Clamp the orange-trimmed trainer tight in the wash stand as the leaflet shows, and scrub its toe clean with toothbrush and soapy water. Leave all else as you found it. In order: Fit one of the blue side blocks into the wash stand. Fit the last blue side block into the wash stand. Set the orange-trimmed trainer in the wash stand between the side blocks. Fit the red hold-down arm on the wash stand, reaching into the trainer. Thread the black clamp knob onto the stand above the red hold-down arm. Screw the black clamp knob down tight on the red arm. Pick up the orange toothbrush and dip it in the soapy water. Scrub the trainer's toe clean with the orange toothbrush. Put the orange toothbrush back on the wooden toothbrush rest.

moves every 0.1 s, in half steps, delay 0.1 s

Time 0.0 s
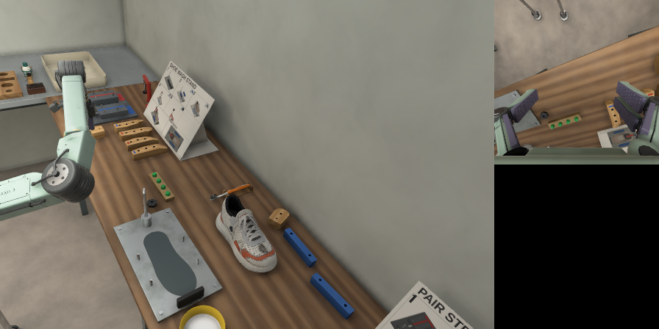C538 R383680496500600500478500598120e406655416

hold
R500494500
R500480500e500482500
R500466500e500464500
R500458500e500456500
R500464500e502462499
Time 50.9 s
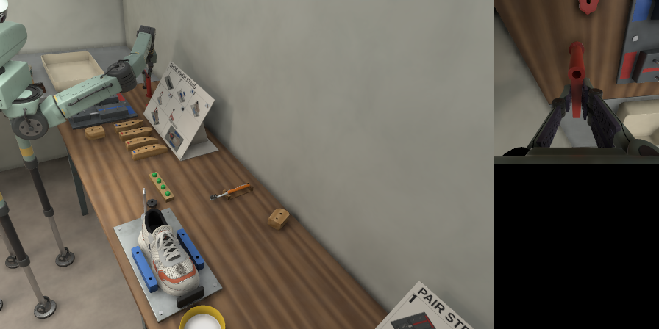C538 R394694672488596526410500457015e396651567

R506378475
R509378463501494497500
R512386449502488493500
R519414426504478488500e520462440
R524446409505470484500e547486416
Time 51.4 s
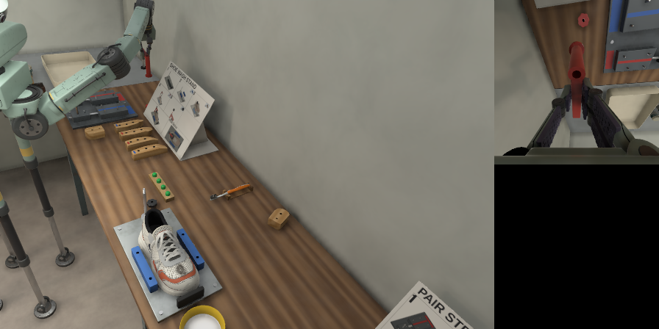C538 R396662664489596527412503453015e391637564

R529474395506462479500e560500399
R528492391504458475500
R526502392502458476500
R526502392499458477500
R528502389496456476500
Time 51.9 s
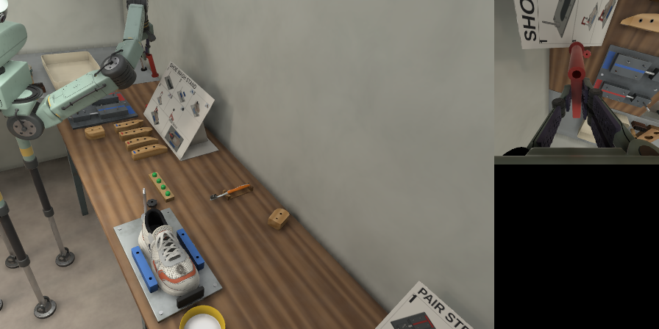C538 R403655637499595530435522427015e404635536

R529502388495456474500e521514402
R529502388493456475500e518520403
R529504388492456477500e511520408
R529502387490456476500e505520410
R527502387488458477500e495512406
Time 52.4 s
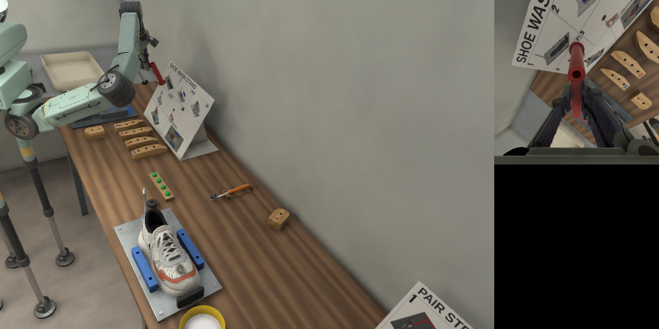C538 R410655607510595528474530408015e409638510

R528502389486458477500e490510408
R528502389485458480500
R528502391483458482500
R528502389481456481500e466502408
R528502389480458484500e453490406
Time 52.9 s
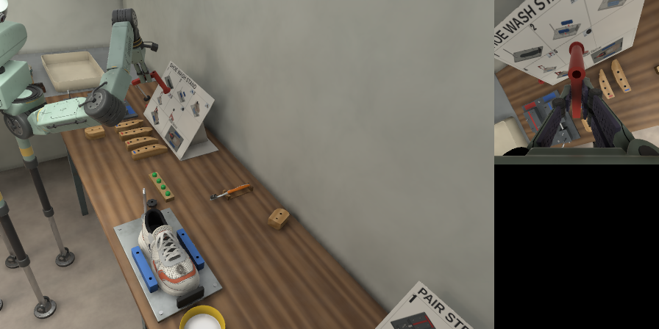C538 R417655577520595522517519403015e407643486

R526500390480458484500e451494411
R526502392478458486500e449498418
R528502389476458487500e439492420
R526500390475458489500e432488426
R526498392476458491500e440498436
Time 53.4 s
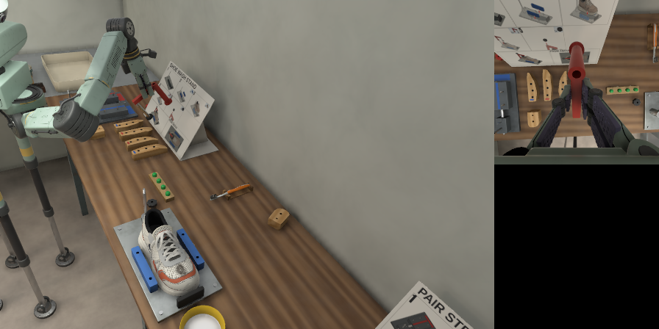C538 R424656547527596513555496417015e392642462

R526500392475458494500e443502444
R526500392475458494500e438498447
R526500390475458496500e433490453
R526500392474460498500e442496461
R526500392473460501500e445494468
